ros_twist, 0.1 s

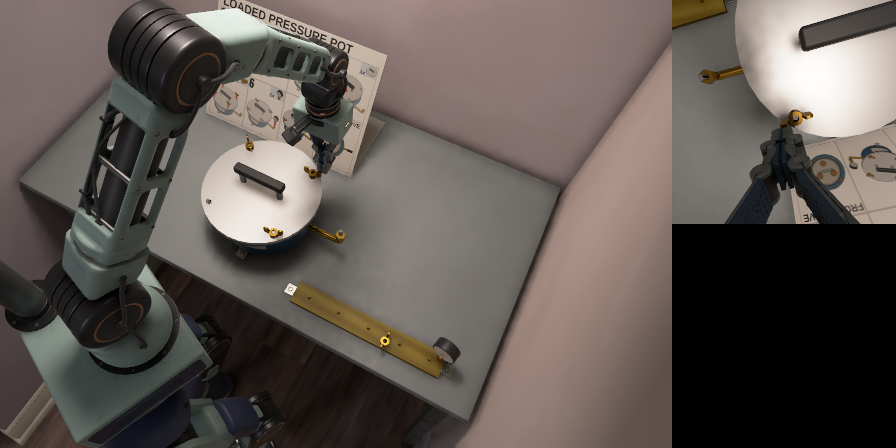R 502 106 159, 0 0 -100, -40 92 0, 0. Camera 124 -408 1072, 30 37 -88, 78 -62 0

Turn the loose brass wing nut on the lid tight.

twist: {linear: {x: -0.133, y: -0.036, z: 0.001}, angular: {x: 0.00, y: 0.00, z: 0.00}}
gripper: {position: 0.000}
